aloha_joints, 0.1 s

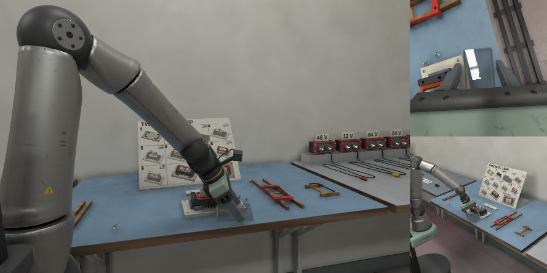R joints 36 4 -14 127 -42 25 -92, 288 -396 28, 6 -55 -83, -97 17 -19, 65. Torso joints 279. Base. Camera -323 -203 318, 98 -17 -13, -17 -98 -3
[0.634, 0.077, -0.240, 2.224, -0.728, 0.444, -1.612, 0.59, 0.279, 0.000, 0.000, 0.000]

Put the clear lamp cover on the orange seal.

[0.635, 0.078, -0.240, 2.224, -0.728, 0.444, -1.612, 0.41, 0.279, 0.000, 0.000, 0.000]
